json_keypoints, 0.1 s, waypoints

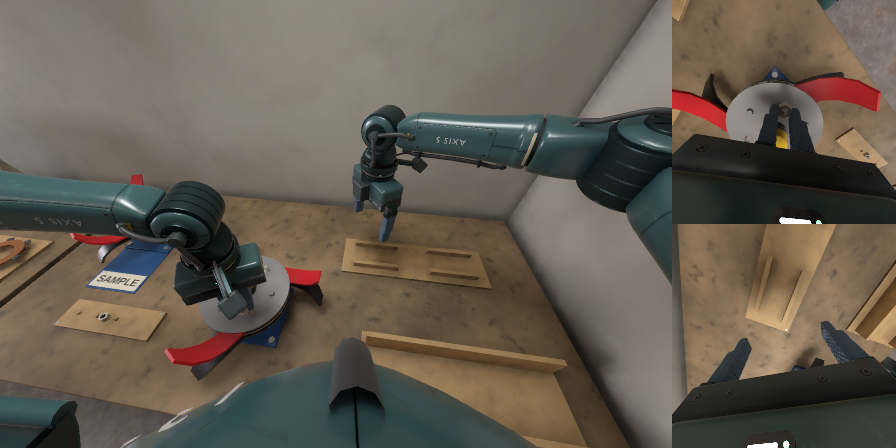R 511 -51 166, 0 1 -100, -87 -49 0, 98. L 304 183 142, 1 1 -100, -42 91 0, 16. Base. Camera 112 4 526, 73 4 -69, 6 -100 0
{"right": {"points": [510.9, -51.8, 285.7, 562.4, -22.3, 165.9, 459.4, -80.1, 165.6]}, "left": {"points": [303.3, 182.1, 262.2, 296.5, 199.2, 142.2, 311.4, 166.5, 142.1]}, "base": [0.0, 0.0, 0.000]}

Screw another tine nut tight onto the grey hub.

{"right": {"points": [511.3, -52.1, 286.5, 562.8, -22.5, 166.6, 459.8, -80.4, 166.3]}, "left": {"points": [302.6, 175.8, 262.2, 296.5, 189.1, 142.1, 310.3, 162.4, 142.2]}, "base": [0.4, 0.0, 0.001]}
